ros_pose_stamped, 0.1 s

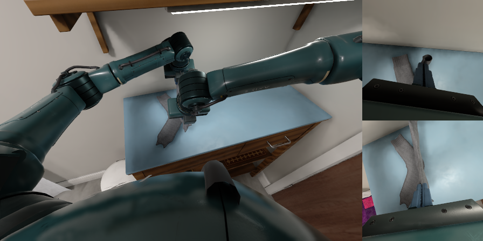R 424 71 256, 44 16 -88, 34 -94 0, 2. L 619 140 257, 45 15 -88, 34 -94 1, 2. Base. Head 12 50. Camera 105 15 612, 63 14 -76, 21 -98 0
right_pose: {position: {x: 0.4237, y: 0.0707, z: 0.2559}, orientation: {x: -0.955, y: -0.168, z: -0.240, w: 0.044}}
right_gripper: {position: 0.0021}
left_pose: {position: {x: 0.6189, y: 0.1399, z: 0.2570}, orientation: {x: -0.955, y: -0.167, z: -0.241, w: 0.039}}
left_gripper: {position: 0.0023}
base: {forward: 0.0000, left: 0.0000, turn_left: 0.000}
head: {pan: 0.211, tilt: 0.869}

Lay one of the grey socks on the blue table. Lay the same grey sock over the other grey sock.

right_pose: {position: {x: 0.4137, y: 0.0990, z: 0.2359}, orientation: {x: -0.955, y: -0.168, z: -0.241, w: 0.043}}
right_gripper: {position: 0.0002}
left_pose: {position: {x: 0.6094, y: 0.1685, z: 0.2367}, orientation: {x: -0.955, y: -0.167, z: -0.241, w: 0.038}}
left_gripper: {position: 0.0000}
head: {pan: 0.209, tilt: 0.868}
